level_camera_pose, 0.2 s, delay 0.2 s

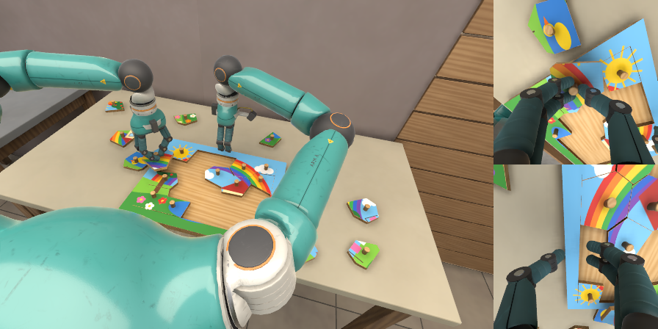R -33 495 593, 0 100 -1, -18 -1 -98, 31, tips 0 -24 145, 12 23 146, -12 23 146. L -236 489 524, 0 100 -1, 75 1 66, 2, tips 0 11 146, 12 -10 147, -12 -7 147. Base. Camera 1325, 4 70 71, 100 -6 0
R492624398500600499482499402031t500500500i500500500m500500500 L441622381500600499575501566002t500500500i500500500m500500500 B500500500

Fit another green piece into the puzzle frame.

R515624414500600500476500403031t500499500 L464623388501600500556500583000t500498499i500501500m500501500
